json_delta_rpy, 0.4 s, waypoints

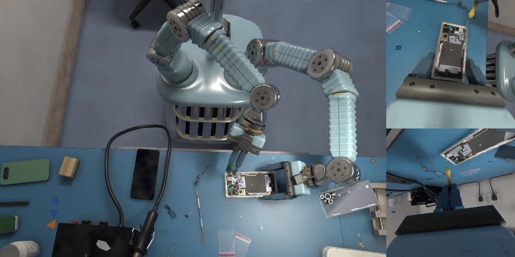R 574 42 100, 73 -31 -60, 39 92 -1, 8. L 601 157 23, 4 -74 -67, -100 -6 0, 77. Camera 754 -77 930, -34 0 -94, -3 100 1

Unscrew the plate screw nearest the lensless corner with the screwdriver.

{"right": {"position": {"x": -0.1, "y": 1.4, "z": -2.9}, "rotation": {"roll": -0.1, "pitch": 0.1, "yaw": -3.0}, "grip": 0.00}, "left": {"position": {"x": -0.1, "y": 0.0, "z": 0.3}, "grip": 0.72}}
